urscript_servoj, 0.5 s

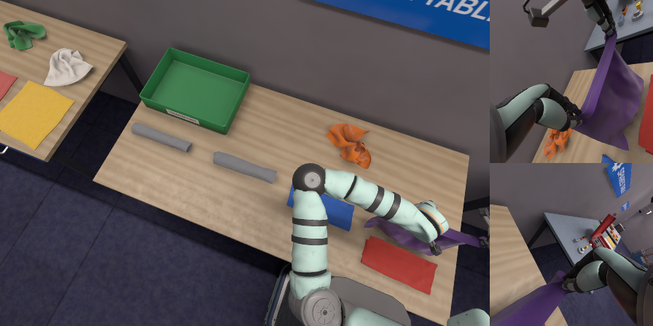R joints 152 54 -136 122 133 -92 168, 422 -222 282, 0 1 -100, 34 -94 -1, 0, tips 10 31 106, 15 39 104, 2 40 106. L joints 103 49 -70 123 98 -90 96, 422 -3 283, 0 0 -100, -86 51 0, 0, tips 13 -31 105, 19 -43 106, 4 -43 105. Torso joints 244. Base. Camera 102 427 1122, 32 13 -94, 37 -93 0
servoj([2.6508, 0.9357, -2.3719, 2.1372, 2.3188, -1.6007, 2.9362]) # right
rq_move(255) # right
set_thumb([0.010, 0.031, 0.106]) # right
set_index([0.015, 0.039, 0.104]) # right
set_middle([0.002, 0.040, 0.106]) # right
servoj([1.7964, 0.8631, -1.2158, 2.1395, 1.7018, -1.5630, 1.6789]) # left
rq_move(255) # left
set_thumb([0.013, -0.031, 0.105]) # left
set_index([0.019, -0.043, 0.106]) # left
set_middle([0.004, -0.043, 0.105]) # left
set_torso([0.244])
set_base([0.000, 0.000, 0.0000])

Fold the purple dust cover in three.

servoj([2.5484, 0.8944, -2.3652, 2.0597, 2.2438, -1.5542, 2.9188]) # right
set_thumb([0.015, 0.054, 0.097]) # right
set_index([0.016, 0.031, 0.101]) # right
set_middle([0.004, 0.033, 0.102]) # right
servoj([1.7222, 0.8360, -1.2304, 2.0684, 1.6172, -1.5195, 1.5999]) # left
set_thumb([0.015, -0.051, 0.097]) # left
set_index([0.016, -0.030, 0.100]) # left
set_middle([0.004, -0.038, 0.103]) # left
set_base([0.000, 0.000, -0.0002])
